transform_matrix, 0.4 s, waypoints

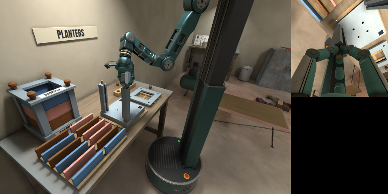R 428 187 1057, 0 0 -100, -8 -100 0, 5, tips 0 -11 151, 8 5 152, -10 6 152. Base. Camera 301 893 1398, 1 -87 -50, -100 -5 6
matrix: 0.996 -0.084 0.000 0.428 -0.084 -0.996 0.002 0.187 0.000 -0.002 -1.000 1.057; gripper: 0.005; thumb: 0.000 -0.011 0.151; index: 0.008 0.005 0.152; middle: -0.010 0.006 0.152
base: 0.000 0.000 0.000

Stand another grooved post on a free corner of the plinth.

matrix: 0.996 -0.084 0.000 0.428 -0.084 -0.996 0.003 0.188 0.000 -0.003 -1.000 1.027; gripper: 0.034; thumb: 0.000 0.017 0.132; index: -0.026 -0.015 0.119; middle: 0.024 -0.014 0.120
